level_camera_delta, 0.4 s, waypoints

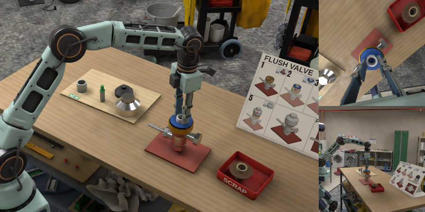R 117 863 1046, 0 100 -1, 46 0 -89, 34. Base. Camera 1038, 3 62 78, 100 -5 0

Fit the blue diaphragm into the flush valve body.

R500511500500500500492 B500500500
